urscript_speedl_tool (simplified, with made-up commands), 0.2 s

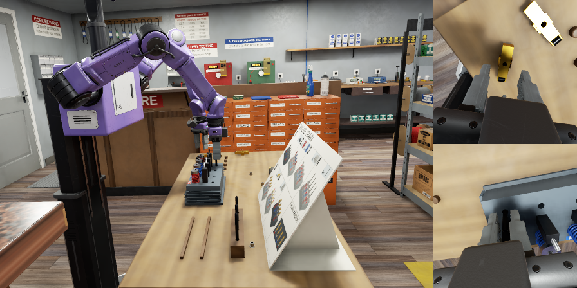R -14 351 1195, 0 100 0, -7 0 -100, 18. L -94 395 1533, 0 100 0, 77 0 -64, 42. Base. Camera 474, -1 25 97, 100 5 0

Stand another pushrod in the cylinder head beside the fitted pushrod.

right: speedl(in_tool([0.001, -0.001, -0.021, 0.00, 0.00, 0.00]), a=5)
right: rq_move(207)
left: speedl(in_tool([0.000, 0.000, 0.000, 0.00, 0.00, 0.00]), a=5)
left: rq_move(141)
set_base([0.000, 0.000, 0.00])
